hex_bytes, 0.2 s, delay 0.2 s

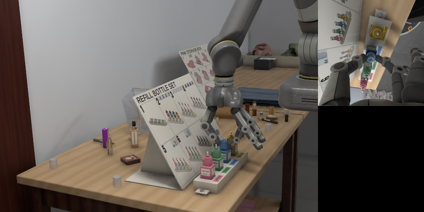R 189 444 1350, 0 100 0, 95 0 -30, 20, tips 0 -23 175, 30 112 167, 0 20 178, -30 108 170. Base. Camera 543, -1 24 97, 100 3 0

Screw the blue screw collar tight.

8008008007FD80188FF6B8008008008007C1820800800800800800800800800800
